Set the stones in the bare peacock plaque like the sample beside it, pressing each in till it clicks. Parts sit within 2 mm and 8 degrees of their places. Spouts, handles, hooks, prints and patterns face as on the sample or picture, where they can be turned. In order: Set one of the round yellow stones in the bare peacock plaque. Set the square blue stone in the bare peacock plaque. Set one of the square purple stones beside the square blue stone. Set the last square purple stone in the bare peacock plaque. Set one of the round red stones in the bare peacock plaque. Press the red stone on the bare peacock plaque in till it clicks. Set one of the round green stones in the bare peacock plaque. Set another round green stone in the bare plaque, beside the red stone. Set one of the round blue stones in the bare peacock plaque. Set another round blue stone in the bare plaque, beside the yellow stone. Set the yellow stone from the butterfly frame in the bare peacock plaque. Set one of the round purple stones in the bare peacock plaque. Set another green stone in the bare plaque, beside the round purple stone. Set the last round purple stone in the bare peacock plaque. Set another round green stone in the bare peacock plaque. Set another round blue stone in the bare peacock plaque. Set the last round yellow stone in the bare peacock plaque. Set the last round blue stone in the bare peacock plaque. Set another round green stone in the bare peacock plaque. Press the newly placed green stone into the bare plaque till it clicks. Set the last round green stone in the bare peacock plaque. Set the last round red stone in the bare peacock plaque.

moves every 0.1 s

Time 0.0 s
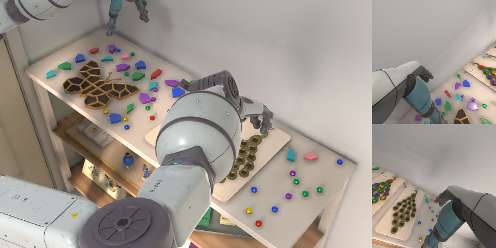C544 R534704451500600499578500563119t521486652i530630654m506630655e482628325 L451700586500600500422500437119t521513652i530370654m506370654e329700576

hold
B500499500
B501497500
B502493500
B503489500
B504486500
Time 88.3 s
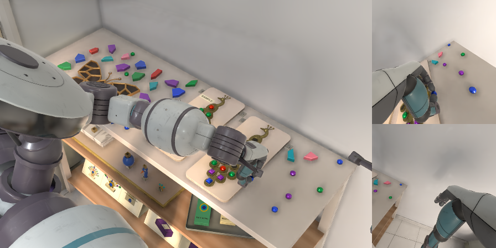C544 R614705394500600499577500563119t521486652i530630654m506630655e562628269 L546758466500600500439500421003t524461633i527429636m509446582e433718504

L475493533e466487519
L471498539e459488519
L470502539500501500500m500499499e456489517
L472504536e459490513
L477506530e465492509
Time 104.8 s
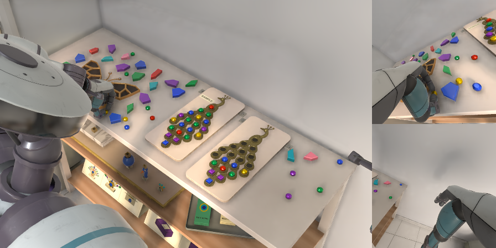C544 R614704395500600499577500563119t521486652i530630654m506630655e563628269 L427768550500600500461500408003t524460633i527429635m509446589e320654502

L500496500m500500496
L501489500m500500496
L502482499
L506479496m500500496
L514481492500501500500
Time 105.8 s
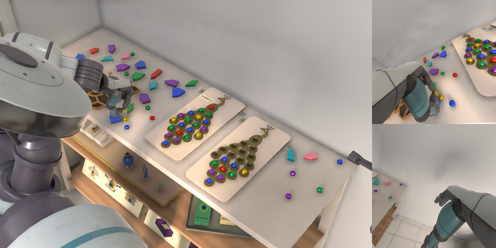C544 R614704395500600499577501563119t521486652i530630654m506630655e563628269 L447757539500600500457500410003t524460634i527429635m509445579e327662507

L546500474500503500500
L546500474500503500500
L547500474500503500500e538533516
L546500474500503500500
L547499475500503500500
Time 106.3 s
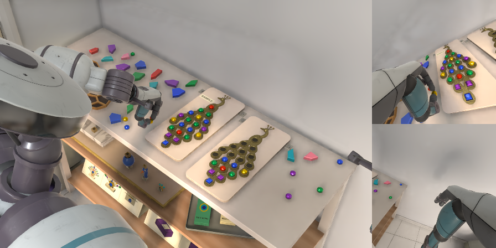C544 R614704395500600499577501563119t521486652i530630654m506630655e563628269 L472757525500600500452500412003t524460634i527429635m509445579e346681515

L546500474500503500500
L546500474500503500500
L546501474500503499500e547528506
L546500474501503499500e549525504
L546500475501503500500e551524502
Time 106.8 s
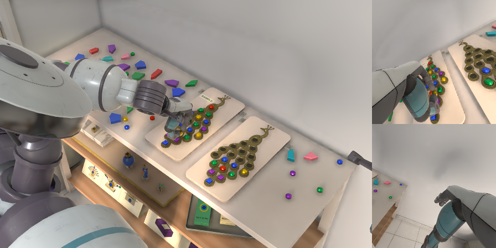C544 R614704395500600499577501563119t521486652i530630654m506630655e563628269 L497757511500600500447500415003t524460634i527429635m509445579e371697519

L546501474500503500500e551522500
L543503476e548520498
L538505479500502499500e542517496
L529506484e530512496
L518505489500501500500
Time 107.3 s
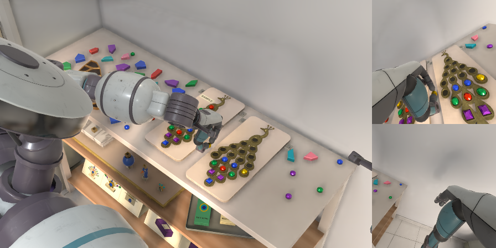C544 R614705395500600499577501563119t521486652i530630654m506630655e563628269 L518759498500600500444500417003t524460634i527429635m509445579e394707517

L509503494
hold
L501500500
hold
L500500500
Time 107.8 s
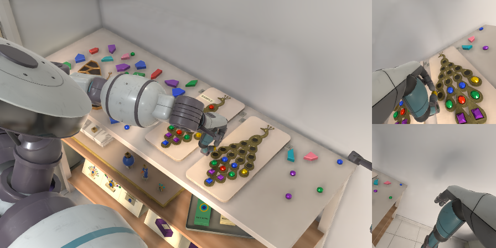C544 R614704395500600499577500563119t521486652i530630654m506630655e563628269 L521759497500600500444500417003t524460634i527429635m509445579e398708516

L501501499t502489495i502510496m500500501
L503502498t503484492i503515492
L505503497t503482491i503516491
L505505497t502481491i502517490m500499499
L503507497
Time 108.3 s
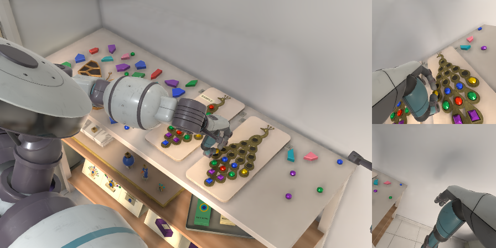C544 R614704395500600499577500563119t521486652i530630654m506630655e562628269 L523761496500600500444500417002t524459634i530428637m509444579e399710516

L501507499
L500506500
L500505500
L500506500
L500508500
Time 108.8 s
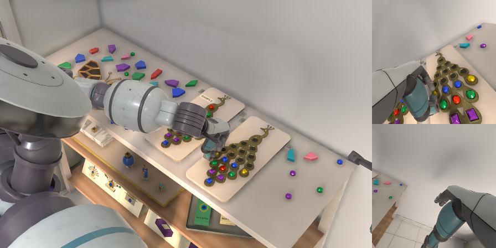C544 R614704395500600499577500563119t521486652i530630654m506630655e562628269 L523764495500600500444500417003t523459634i527428636m509444579e399711515

L500511500
L500514500
L500515500
L500516500
L500517499
hold
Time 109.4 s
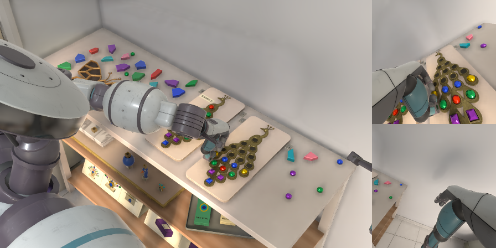C544 R613704394500600499577500563119t521486652i530630654m506630655e563628269 L523765496501600500444501417003t523460633i527428635m509444579e399712515

hold
L500513499t502486495i502513494
L500509499t501495498i501505498
L500501499t500501500i500500501e501496502
L501492499500501501500i500499500
L508484497t500502500i500499500
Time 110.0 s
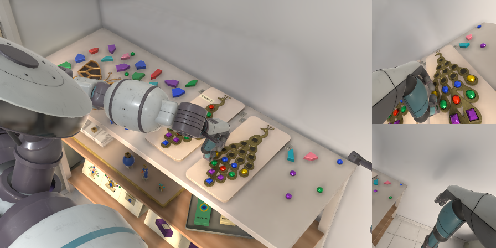C544 R614705395500600499577501563119t521486652i530630654m506630655e563628269 L523764495500600500443500418004t523460633i527428636m509444579e400711515

L517481494500501500500t500503500i499497499m500501502
L529488490500502500500t501506500i499492500m500501507
L540495488500503500500t501507501i499491500m500502509
L546499486500504500500t501504500i499493500m500501509e545503492
L547500486501504500500m500500507e545501490
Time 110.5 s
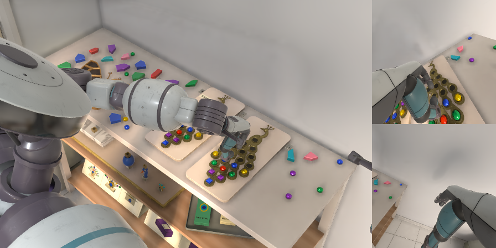C544 R614704395500600499577500563119t521486652i530630654m506630655e562628269 L540758490500600499440499420014t524467633i526419635m509446588e417712513

L547499486501503500500t501499500e544502488
L547499485500503499500t500499500m500500503e543501486
L547501485500504499500e542501485
L547500486500504499500e541500483
L546502486500503499500e540499482
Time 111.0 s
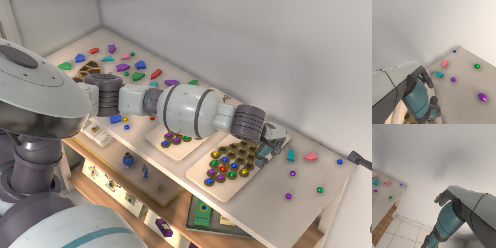C544 R614704395500600499577501563119t521486652i530630654m506630655e562628269 L565758482499600499435499424014t524466633i526418635m509446593e441712505

L544504487501503499500
L535509489501503499500
L523513492
L511513496500501499500
L503509499
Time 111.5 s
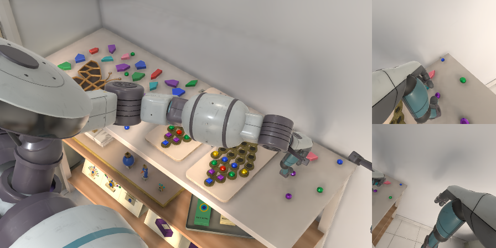C544 R614705395500600499577500563119t521486652i530630654m506630655e562628269 L582763476499600500431499427014t524466633i526418635m509446593e454713496

L500505501
hold
hold
hold
L500505500
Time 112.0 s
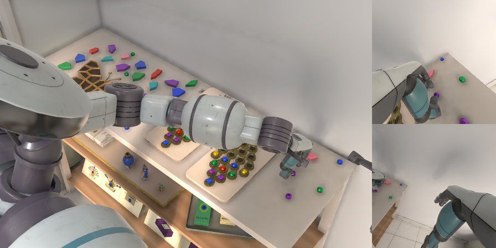C544 R614704395500600499577500563119t521486652i530630654m506630655e562628269 L582764477500600500431500427014t524466633i526418635m509446593e454713496

L500509501500499500500
L500512500
L500511500
L500508499e500501499
L500505500e500499500
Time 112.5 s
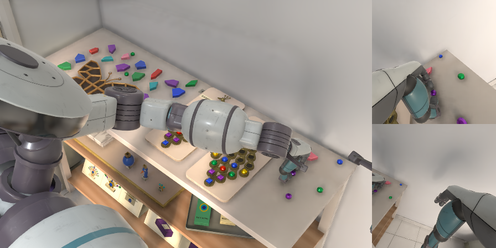C544 R614704395500600499577500563119t521486652i530630654m506630655e562628269 L582769477500600500432500427014t524466633i526418635m509446593e454715495

hold
hold
hold
hold
L500498500t500499500i500501500
L500496500t500495500i500504500
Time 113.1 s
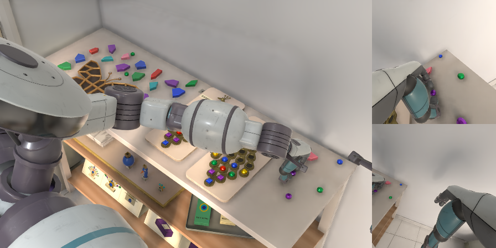C544 R614704395500600499577500563119t521486652i530630654m506630655e563628269 L582769477500600500432500427013t524466633i526418635m509446593e454715495

L500496500
L500497500i500504500
L500499500i500504500
Lt500499500i500504500
L500501500t500499500i501504500
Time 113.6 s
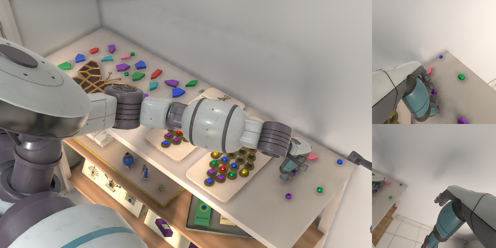C544 R614704395500600499577500563119t521486652i530630654m506630655e563628269 L582768477500600500432500427005t524461633i527425635m509446593e454715495

L500501500t500497500i501504500
Lt500496500i501504500
Lt500496500i500504500
Lt500500499i499500500
L500501500t500498498i500502498m500500498
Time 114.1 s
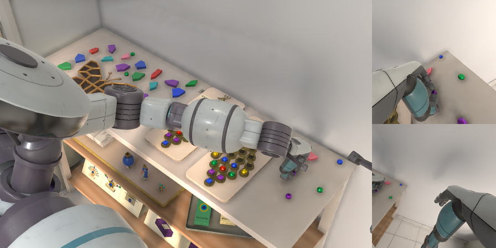C544 R614704395500600499577500563119t521486652i530630654m506630655e562628269 L582768477500600500432500427002t524459633i527427636m509446593e454715495

Lt501496498i501504498m500501496
Lt501496498i501504498
L500499500t501494498i501506498m500500496
L500496500m500500496
L500490500m500500496
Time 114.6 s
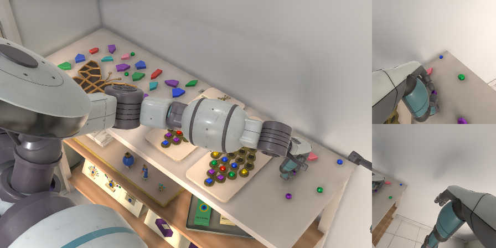C544 R614704395500600499577500563119t521486652i530630654m506630655e563628269 L582767477500600500432500427002t524459633i527428635m509447586e454715495

L499484500m500500496
L495480501500501500500
L488480503500504500500m500500496e488490514
L477484506500507500500e476491520
L466490509500511500500e463494524
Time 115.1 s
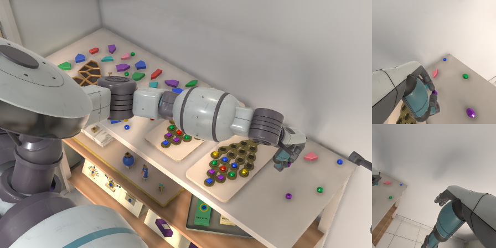C544 R614705395500600499577500563119t521486652i530630654m506630655e562628269 L575758478500600501427501432002t524459633i527428635m509447581e449711501

L458496511499514500500m500499498e453496525
L453500512499515501500e447495525
L455503511499514501500e448494522
L461507509499513500500m500498499e453495517
L470507507499510500500
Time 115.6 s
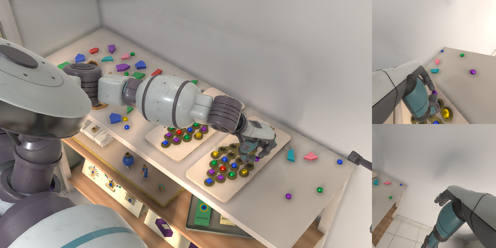C544 R614704395500600499577500563119t521486652i530630654m506630655e562628269 L552758484501600501412501453003t524459633i527428635m509445579e423708513

L480506505499507501500
L490503502
hold
L500501500
hold
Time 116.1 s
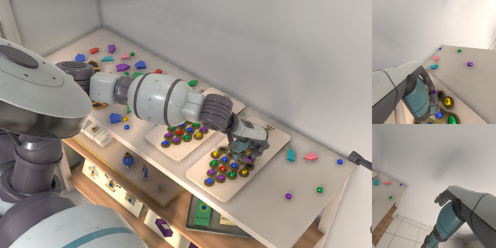C544 R614704395500600499577500563119t521486652i530630654m506630655e562628269 L548760485500600500410500457003t524459633i527428635m509444579e416708515

hold
L501501498t501490496i502509495m500501501
L502502496t502485493i503514492
L502505496t502483492i503516491
L501506497
L500507498t502482492i503517491m500499499
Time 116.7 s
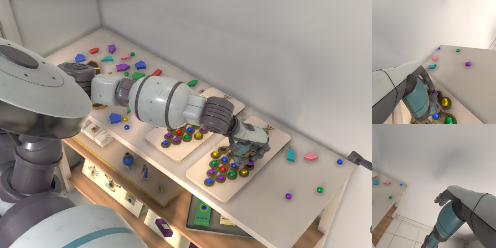C544 R614705395500600499577500563119t521486652i530630654m506630655e563628269 L549761484500600500410500457002t524459634i527428636m509445580e417709514

L500506500
L500506500t502486493i503513492
L500506500t501490495i502509495m500500499
L500507500t501491495i502508495
L500510500i501509495
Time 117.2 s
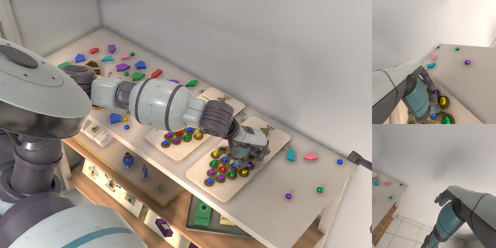C544 R614704395500600499577500563119t521486652i530630654m506630655e562628269 L549764484500600500410500457003t524459634i528428636m509444578e417710513

L500513500t501489495i501510494
L499515500t501486495i501512495
L499516500t502485494i502513494
L500517500t503483493i503514493
Lt503481492i503516492
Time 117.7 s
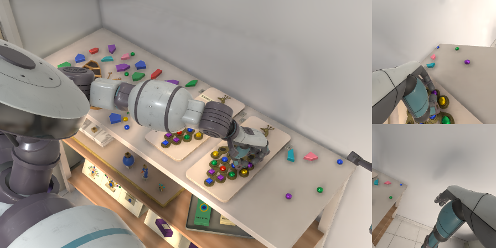C544 R613704394500600499577500563119t521486652i530630654m506630655e563628269 L549765484501600500410501457004t523460632i527428634m509444578e417711513

Lt503481493
hold
hold
L499513500t501490497i501508497e500500500
L500508500t500500499i500501500
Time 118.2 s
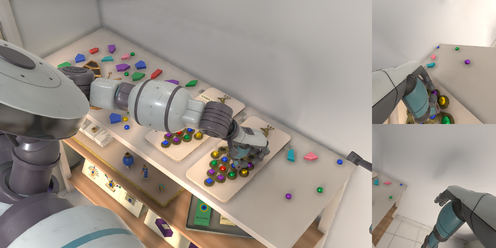C544 R613704394500600499577500563119t521486652i530630654m506630655e563628269 L549765484501600500410501457003t524460632i527428634m509444578e417710513

L500500500t500501500i500499500
L502490499t500501500
L510482495t500502500i500498500
L519481491t500502500i499497500m500500502
L532489485500499500500t501506501i499492501m500501507e535498491
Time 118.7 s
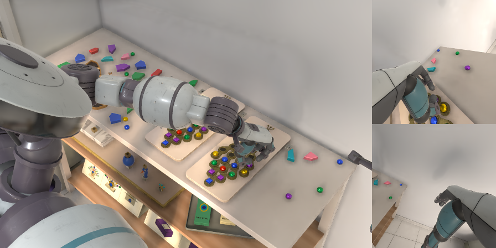C544 R613704395500600499577500563119t521486652i530630654m506630655e562628269 L553759482500600500410500457006t523462632i527426634m509444578e422709513

L542496482500497500500i499491501m500502509e545501485
L547499479501497500500m500502509e549503481
L548500478501497500500t500500501m500500507e549503478
L548499478t500499500m500500505e548501476
L547500478500498499500m500499504e546500474
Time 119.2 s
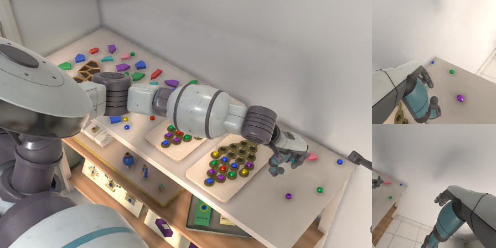C544 R614704395500600499577500563119t521486652i530630654m506630655e563628269 L578758470499600500412499453014t524466633i526417635m509446591e447709502

L546501479501497499500e545499473
L545503480501497499500e542498472
L537509484
L526513489500499499500
L513513494500499499500
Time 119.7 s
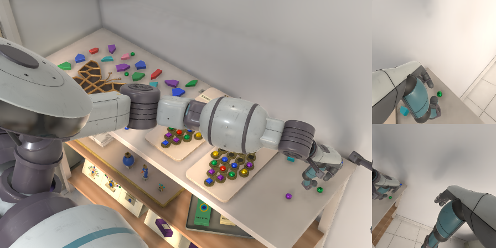C544 R614705394500600499577501563119t521486652i530630654m506630655e563628269 L599761461499600500414499449014t524466633i526417635m509445593e467709488

L504509498
L500505501
hold
hold
hold
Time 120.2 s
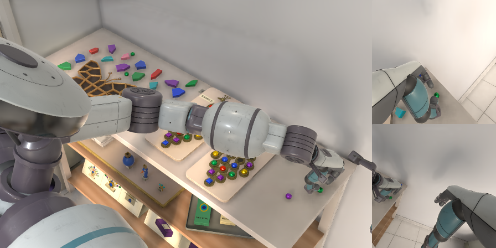C544 R614704395500600499577500563119t521486652i530630654m506630655e562628269 L600764460500600500414500449014t524466633i526417635m509445593e468710487

L500504500500499500500t500497500i500503500
L500506500500497500500t500496500i500505500
L500508500t500496500
L500508500500498500500i501505500
L500507500t500498500i501505500
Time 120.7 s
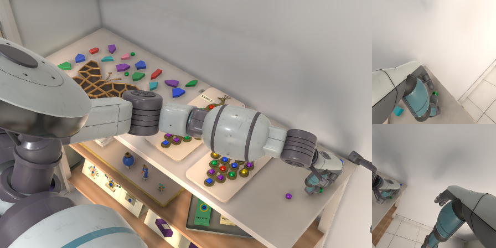C544 R614704395500600499577500563119t521486652i530630654m506630655e562628269 L600767460500600500416500446008t524462633i526423635m509445593e468712485

L500504500i501505500
L500502500t500498500i501505500
L500502500t499497500i500505500
Lt500496500i500505500
Lt500499499i500501499
